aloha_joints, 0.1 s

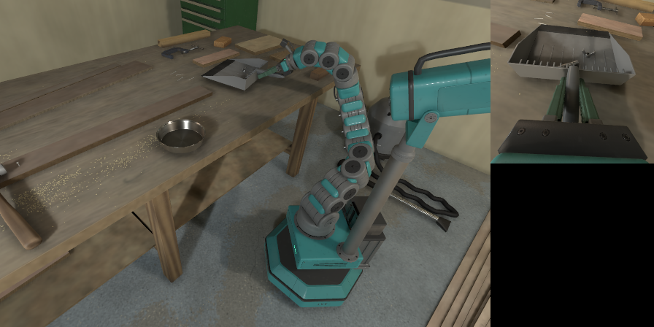R joints -22 -19 28 20 -99 33 -166, 292 -429 864, 72 -40 -57, -48 -87 0, 22. Torso joints 108. Camera 462 735 1363, -8 -75 -66, -100 5 6
[-0.379, -0.331, 0.497, 0.341, -1.735, 0.578, -2.903, 0.27, 0.108]

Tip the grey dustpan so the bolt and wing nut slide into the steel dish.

[-0.349, -0.338, 0.523, 0.348, -1.767, 0.576, -2.898, 0.00, 0.133]
